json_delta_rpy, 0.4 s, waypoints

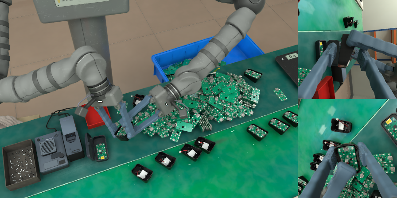R 508 47 145, 44 26 -86, -46 -76 -47, 39. L 491 70 139, 38 -89 -27, -21 -37 91, 43. Camera 940 1 940, -55 16 -82, 24 97 3

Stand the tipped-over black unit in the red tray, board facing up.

{"right": {"position": {"x": -1.9, "y": -7.8, "z": 0.0}, "rotation": {"roll": 0.1, "pitch": 0.0, "yaw": 0.0}, "grip": 0.25}, "left": {"position": {"x": -46.3, "y": 62.9, "z": 10.0}, "rotation": {"roll": 0.5, "pitch": 0.0, "yaw": 0.0}}}
